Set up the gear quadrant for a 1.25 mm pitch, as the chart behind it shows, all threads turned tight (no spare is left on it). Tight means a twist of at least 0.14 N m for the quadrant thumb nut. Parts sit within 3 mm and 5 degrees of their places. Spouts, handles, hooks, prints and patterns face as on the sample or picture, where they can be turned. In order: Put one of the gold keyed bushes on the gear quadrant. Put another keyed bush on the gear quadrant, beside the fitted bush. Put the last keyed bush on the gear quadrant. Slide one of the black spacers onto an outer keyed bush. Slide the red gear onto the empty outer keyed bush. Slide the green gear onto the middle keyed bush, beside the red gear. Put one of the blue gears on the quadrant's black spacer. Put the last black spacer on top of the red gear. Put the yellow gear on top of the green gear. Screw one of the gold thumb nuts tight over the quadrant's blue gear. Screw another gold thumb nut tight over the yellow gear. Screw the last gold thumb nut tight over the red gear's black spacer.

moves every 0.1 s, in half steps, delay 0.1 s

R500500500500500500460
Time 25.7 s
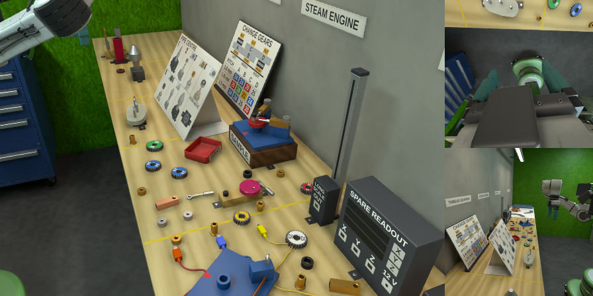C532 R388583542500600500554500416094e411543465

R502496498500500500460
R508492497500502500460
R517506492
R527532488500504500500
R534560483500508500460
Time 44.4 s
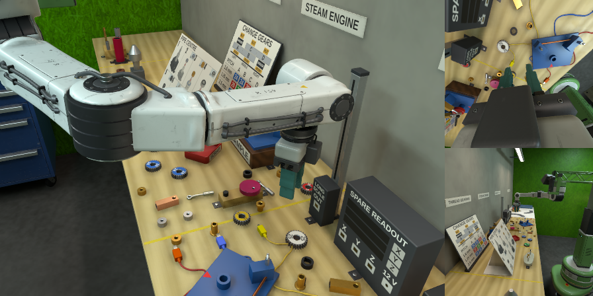C532 R535619398500600500449500414031e463554357

R506508483500504500500
R508530471500510500500
R512554460500514500500
R516576453500516500500
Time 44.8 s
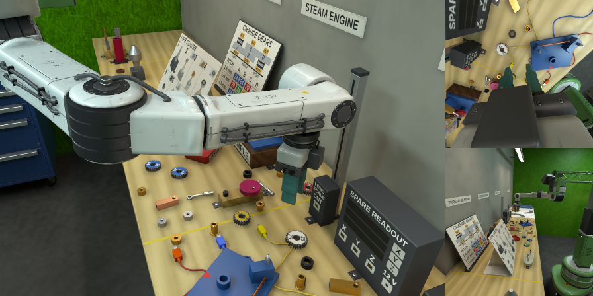C532 R536622395500600500446500416031e463556357

R517586451500518500500
R517590449500518500500
R515588451500518498500
R513580462500516498500
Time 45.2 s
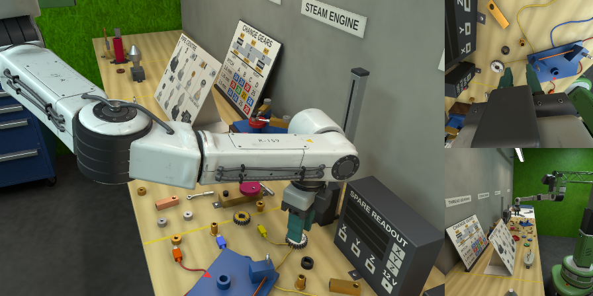C532 R539640384499600500436500423031e463565359

R509564475500512498500
R504542487500508500500
R501524494
R500512498
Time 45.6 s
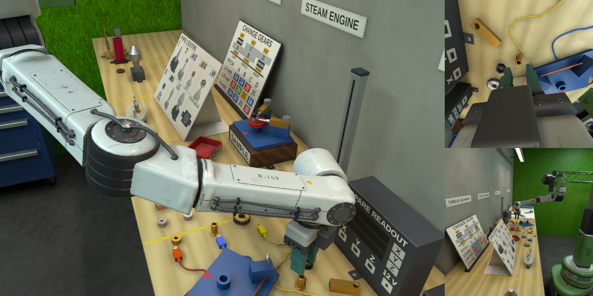C532 R541654378500600500429500430031e464573362

hold
hold
R500498500
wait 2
R500498500
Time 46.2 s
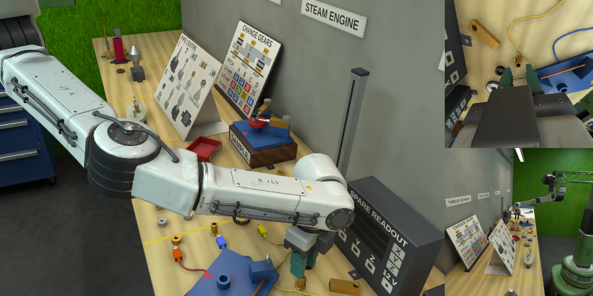C532 R541655378500600500429500430031e464574362

hold
R500498500
R500498500
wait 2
R500512500
R500524502
R500536502
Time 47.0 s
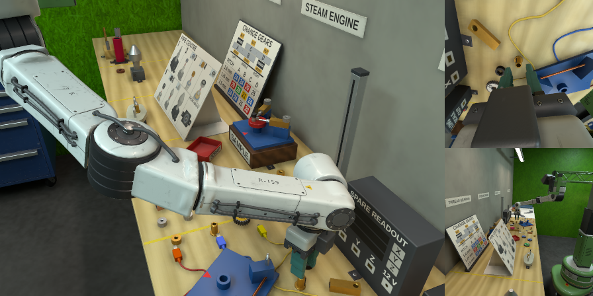C532 R541657378500600500429500430031e464575363

R500538500
R500534500
R500528500
R500516500498502498500
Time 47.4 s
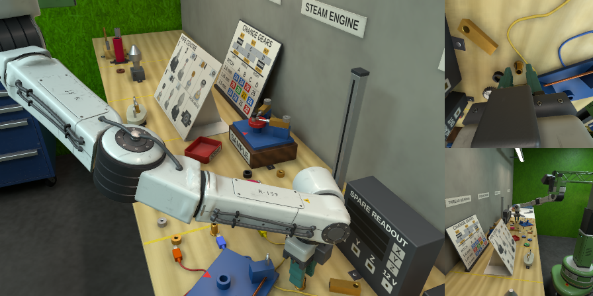C532 R542664378500600500429500430031e465579366

hold
R500498500500500500500
R500500500500500500477
R500500500500500500500
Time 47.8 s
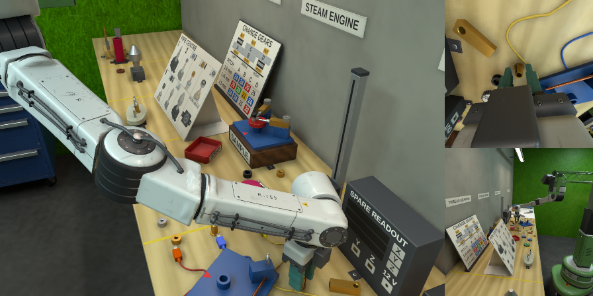C532 R542666378500600499428500430031e465579366

hold
hold
hold
hold
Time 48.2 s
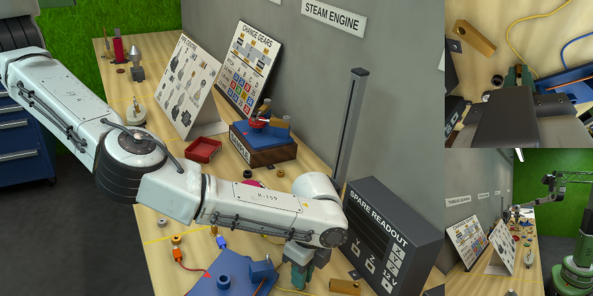C532 R542666378500600499428500430015e465579366

hold
hold
R500478502
R499456504502498500500
R492432513502490500500
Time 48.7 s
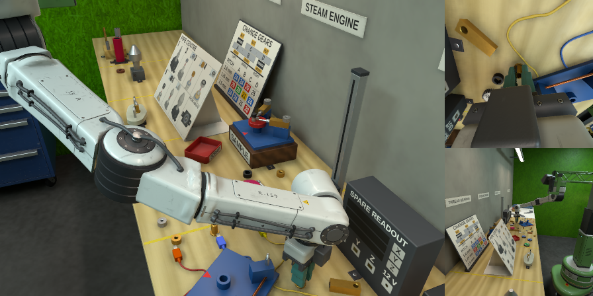C532 R542663378500600499429500430015e465578365

R482420527500482500500
R467424553500478500500
R452440575500476502500e482472474
R440462591500476502500
